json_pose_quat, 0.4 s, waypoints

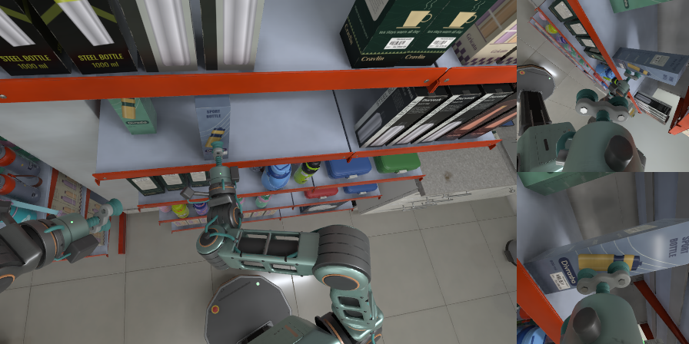R 643 -111 131, 94 -34 1, -1 0 100, 40. L 549 150 249, 23 -60 -77, 17 -75 64, 40. Camera 364 7 760, 25 -27 -93, -47 -87 13
{"right": {"position": [0.643, -0.111, 0.131], "rotation": [0.583, 0.576, 0.403, 0.408], "gripper": 0.040}, "left": {"position": [0.549, 0.150, 0.249], "rotation": [0.330, 0.932, 0.123, 0.082], "gripper": 0.040}}

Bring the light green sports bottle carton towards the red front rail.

{"right": {"position": [0.567, -0.145, 0.131], "rotation": [0.583, 0.577, 0.402, 0.407]}, "left": {"position": [0.619, 0.127, 0.220], "rotation": [0.454, 0.867, 0.149, 0.140]}}
